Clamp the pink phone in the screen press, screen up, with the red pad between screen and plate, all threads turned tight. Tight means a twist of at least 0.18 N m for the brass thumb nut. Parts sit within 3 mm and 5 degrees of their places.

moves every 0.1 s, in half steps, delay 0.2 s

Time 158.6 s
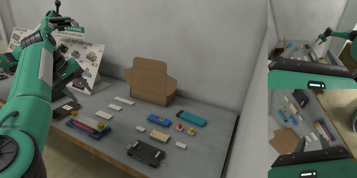C526 R458581399541587529423549459050e457558296 L419537496557508418418501443110e320591517

hold
hold
hold
hold
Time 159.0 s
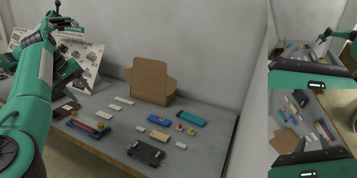C526 R458581399541587529423549459050e457558296 L419537496557508418418501443110e320591517

hold
hold
hold
hold
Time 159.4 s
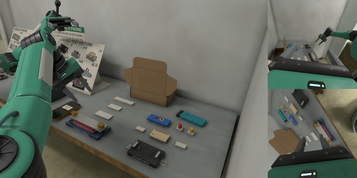C526 R458581399541587529423549459050e457558296 L419537496557508418418501443110e320591517

done
